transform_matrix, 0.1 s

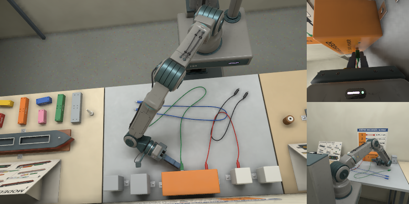R 661 -180 48, 55 82 -17, -3 -18 -98, 12. Base. Camera 770 -170 1155, -34 -9 -94, 3 99 -10
matrix: 0.834 -0.032 0.551 0.661 -0.547 -0.177 0.818 -0.180 0.071 -0.984 -0.165 0.048; gripper: 0.012
base: 0.000 0.000 0.000

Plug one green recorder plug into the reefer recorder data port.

matrix: 0.829 -0.034 0.558 0.664 -0.557 -0.145 0.818 -0.179 0.053 -0.989 -0.139 0.048; gripper: 0.010
